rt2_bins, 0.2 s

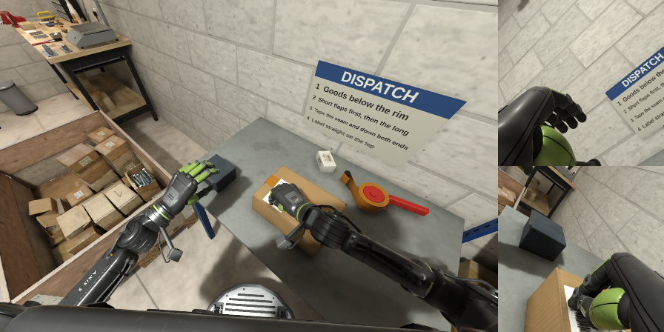R 398 -62 897, 33 20 -92, 79 48 39, 0, tips 15 58 117, 22 48 124, 6 48 123, -12 50 122, -28 53 109. L 400 129 1006, 73 -53 -43, -32 30 -90, 50, tips 15 -14 124, 21 -79 126, 4 -79 126, -13 -80 122, -27 -82 110. Base. Head 3 50. Camera 96 5 1434, 65 3 -76, 5 -100 0

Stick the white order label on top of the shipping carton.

0 132 123 150 128 128 128 255 127 122 133 128 132 131 128 131 129 127 131 128 128 130 129 129 128 128 128 128 128 123 128 128 128 128 128 128 128 128 128 128 128 128 128 128 128 128 128 128 128 128
